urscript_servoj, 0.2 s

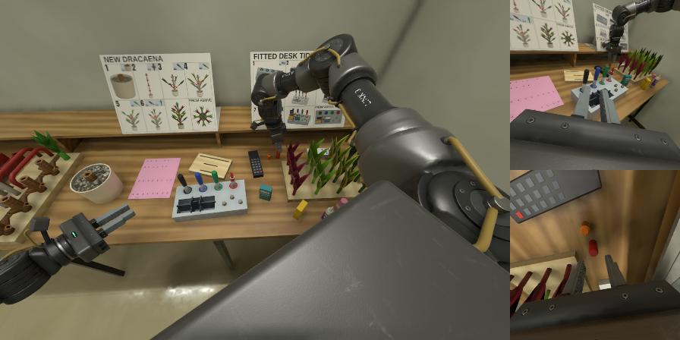R joints 96 33 -132 71 -68 11 -114, 561 -448 75, -12 -23 -97, 89 -46 0, 36. L joints 63 61 -98 118 4 10 -119, 486 144 196, 34 -92 -21, -94 -35 0, 19. Torso joints 711. Base. Head -32 52. Camera 114 -40 660, 52 -33 -79, -53 -85 0
servoj([1.6766, 0.5712, -2.3112, 1.2425, -1.1894, 0.1949, -1.9873]) # right
rq_move(171) # right
servoj([1.1046, 1.0622, -1.7094, 2.0532, 0.0758, 0.1682, -2.0778]) # left
rq_move(212) # left
set_torso([0.711])
set_base([0.000, 0.000, 0.0000])
set_head([-0.5576, 0.9064])

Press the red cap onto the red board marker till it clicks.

servoj([1.6458, 0.5797, -2.2671, 1.2266, -1.2078, 0.1648, -2.0021]) # right
servoj([1.1074, 1.0652, -1.7082, 2.0575, 0.0739, 0.1670, -2.0756]) # left
set_torso([0.709])
set_base([0.000, 0.000, 0.0003])
